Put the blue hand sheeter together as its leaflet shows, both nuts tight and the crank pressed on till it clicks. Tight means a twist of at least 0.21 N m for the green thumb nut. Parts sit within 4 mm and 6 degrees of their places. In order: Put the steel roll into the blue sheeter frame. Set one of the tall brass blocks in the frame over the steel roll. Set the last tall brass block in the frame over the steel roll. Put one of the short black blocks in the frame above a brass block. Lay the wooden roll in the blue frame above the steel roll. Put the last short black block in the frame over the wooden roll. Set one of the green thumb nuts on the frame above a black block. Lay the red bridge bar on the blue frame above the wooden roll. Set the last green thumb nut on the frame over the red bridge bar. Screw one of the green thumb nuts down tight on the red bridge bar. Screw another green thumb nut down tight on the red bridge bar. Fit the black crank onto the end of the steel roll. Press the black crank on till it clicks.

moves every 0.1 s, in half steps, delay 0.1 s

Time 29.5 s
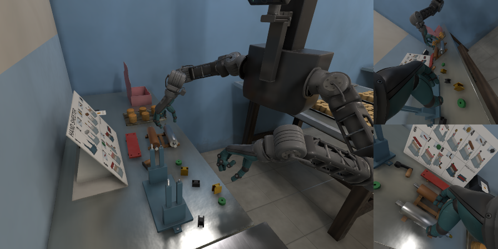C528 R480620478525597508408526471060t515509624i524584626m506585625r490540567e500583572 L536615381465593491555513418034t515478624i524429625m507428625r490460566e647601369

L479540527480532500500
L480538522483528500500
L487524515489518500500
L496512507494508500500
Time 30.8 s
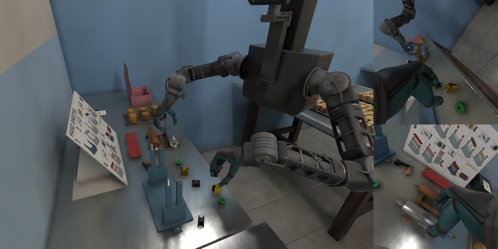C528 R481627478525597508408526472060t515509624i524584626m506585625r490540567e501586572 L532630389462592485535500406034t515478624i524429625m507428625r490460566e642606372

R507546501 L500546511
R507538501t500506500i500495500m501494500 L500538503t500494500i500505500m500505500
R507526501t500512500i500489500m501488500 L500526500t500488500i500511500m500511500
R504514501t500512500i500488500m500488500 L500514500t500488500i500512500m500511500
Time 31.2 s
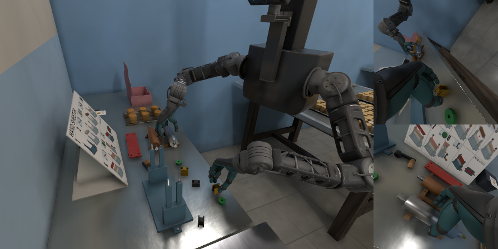C528 R482636478525597508408526472055t515512624i524582626m506582625r490540567e503588573 L532639391462592485535500406029t515475624i524431625m507431625r490460566e643608374

Rt500511500i500488500m500488500 L500506500t501497499i500502499m499501499
Rt500501500i500499500m500499500 L500502500500498500500t502487496i499505498m499505498r500500498
Rt501513497i499495498m500495497r500500498 Lt503474490i498511496m499510495r500500497
Rt502527493i498489497m499490496r500500497 Lt504469487i498516495m499515494
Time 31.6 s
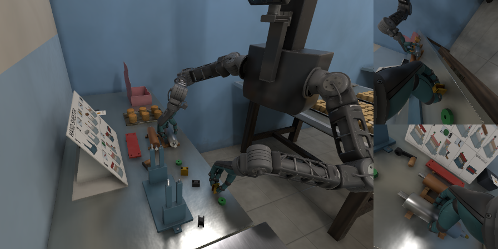C528 R483637478525597507408526472041t515517625i524573626m507573626r490540566e503588573 L532640391463592485536500407016t515468624i524437625m506437624r490460565e644608374

R500500500t503533490i498485496m499486495 Lt503471487i498516494r500500497
Rm499486495r500500497 Lt503470487i497517494m499515494r500500497
R499496499t503533489i499482495m500483494r500500497 L497496497
R499478499 L493474484m500515493r500500497
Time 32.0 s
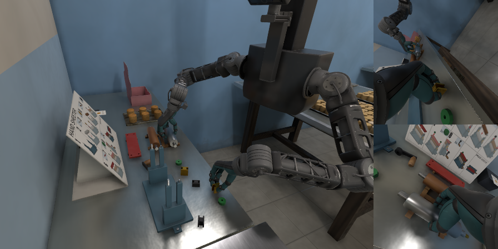C528 R483637478525597508408526472037t515521624i524573625m506573625r490540562e503588573 L532640391463592485536500407014t515466624i523438625m505438625r490460561e644608374

R499456499r500500497 L486448466
R497428489499500501500e486480489 L479428445r500499497
R496410476499500504500 L472422432
R499416448497498508500m498482494r500501497 L469420426
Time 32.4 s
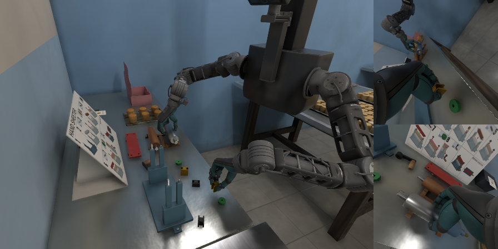C528 R483628477524597507407526472037t515521624i525573625m507573625r490540559e500585571 L529629383463592485536500407014t515467624i523438625m506438625r490459558e638603371

R503434421496498513500 L470420423r500499498
R506446404494498517500 L472420421500498500500
R504446398493498518500i497482496r500501499 L474422422
R504448398494496517500 L472422426499498501500
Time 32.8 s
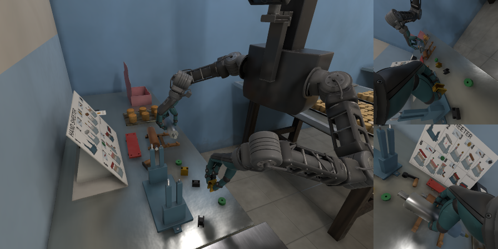C528 R484615461514599504406515470037t515521624i524573625m506573625r490541557e495589551 L523613367463592485537500407014t515467624i523438625m506438625r490458556e627595367

R504448401494496517500 L469422426
R505446400493496518500r500501499e489484404 L471422425
R504446398491498517500e494478405 L472428429
R504448398493498518500e499474405 L483454455t502471487i499516494r500499500
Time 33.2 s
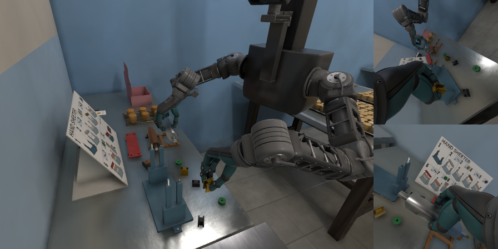C528 R484604439502600500406502467037t515521624i523573626m506573625r490543556e493586530 L517597352463591485537500407014t515467624i523438625m506438625r490458556e616583365

R504448401493498518500e505474408 L493482484
R506448404493496518500e509470412
R506452404493496515500e513468417
R504456401493496515500e519466420 Li497514494
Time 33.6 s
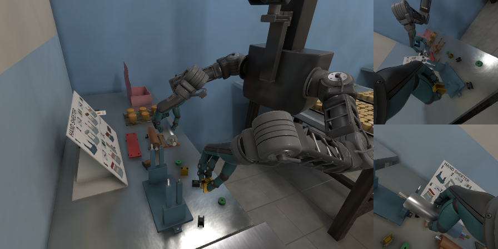C528 R485595419490599496407489466037t515520624i523572626m506572625r490543556e495580511 L516593348463591484537499407014t514467624i525439625m506438625r490457556e614580365

R502462400493498518500e525470422
R504472395493498518500e532472421
R507480390493498518500e539472420
R507486390491496517500e544472420
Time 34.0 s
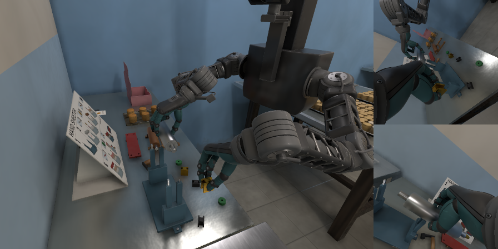C528 R485589397478597492409477465037t515520624i523572626m506572625r490543556e501574494 L516593348463591484537499407014t514467624i524438625m506438625r490457556e614581365

R505492400491496517500e544476431
R501496435494498511500 Lt503470487i497515495
R499496470
hold
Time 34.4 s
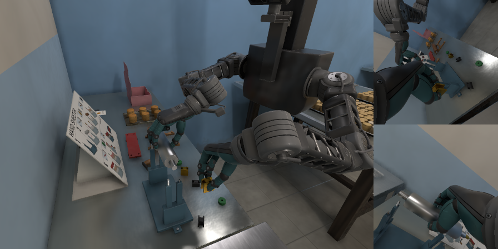C528 R485588380469594488413467464037t515520624i523572626m506572625r490543556e508570484 L516593348463591484537499407014t514467624i523438625m506438625r490457556e614581365

R497496500499500501500
Rt502534489m500485495
hold
R500498500 Lt503472488i499515495
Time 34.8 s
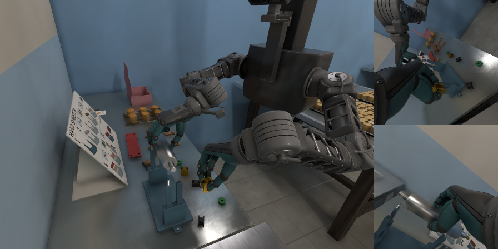C528 R485588380469594487413466464037t515520624i523572626m506572625r490543556e508570484 L516593348463591484537499407014t514467624i523438625m506438625r490457556e614581365

R501508499500498500500
R503522497
R503530497500496500500 Li497513495m499514493
R503532497 Lt503473489
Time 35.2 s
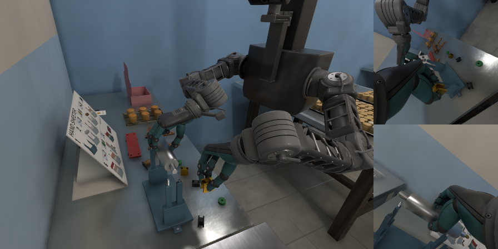C528 R486592379469594487413466463037t515520624i523572626m506572625r490543556e508573484 L516593348463591484537499407014t514467624i524439625m506438625r490457556e614581365

R501540499497498500500 Lt503474489
R501556499494498497500 Lm500513494
R501578499494500497500e501538516 Lt503473489
R499590499494500497500e504540513
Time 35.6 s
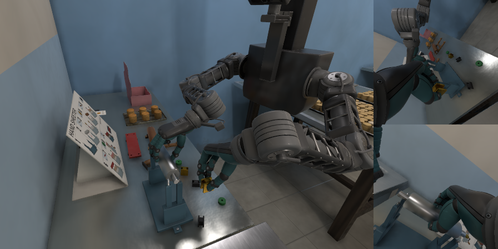C528 R486602379470594484414466463037t515520624i523572626m506572625r490543556e508580487 L516593348463591484537499407014t514467624i523438625m506438625r490457556e614581365

R499582499496500499500e507536510
R500558500e506526509
R499528501e501512507
R496508507e496506507
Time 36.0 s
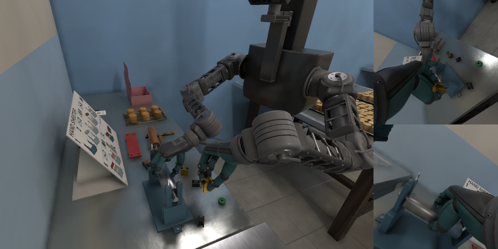C528 R486619379471594482413466464037t515520624i523572626m506572625r490543556e510586488 L516593348463591484537499407014t514467624i523438625m507438625r490457556e614580365

R497500506501500501500t501534489i499483495m500484494e497500503
R499504501504500501500e501498496
R500512497507500501500
R500514497508500503500
